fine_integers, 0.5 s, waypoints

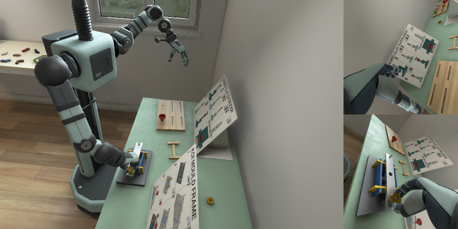R 467 -283 88, 0 1 -100, 38 92 1, 22, tips 14 23 104, 20 58 105, 6 57 105, -9 36 47. L 400 298 330, 0 0 -100, -100 0 0, 81, tips 13 10 103, 18 -89 104, 3 -89 105, -11 -90 102. Base. Camera 826 -723 792, -32 73 -60, 90 43 6
46724,-28289,8765,6153,30773,95,2205,1375,2265,10376,2005,5783,10486,571,5676,10484,-886,3603,4690,40018,29777,33011,22209,-22213,-28,8060,1262,1028,10332,1775,-8899,10427,334,-8948,10526,-1056,-9014,10208,0,0,0

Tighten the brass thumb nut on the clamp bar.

46825,-28442,8901,20220,24095,89,692,1369,3339,10076,1880,5079,10298,495,5105,10303,-884,3579,4683,40039,29810,32994,22209,-22211,-28,8060,1259,1027,10332,1776,-8898,10427,333,-8947,10526,-1057,-9014,10208,4,-9,-2
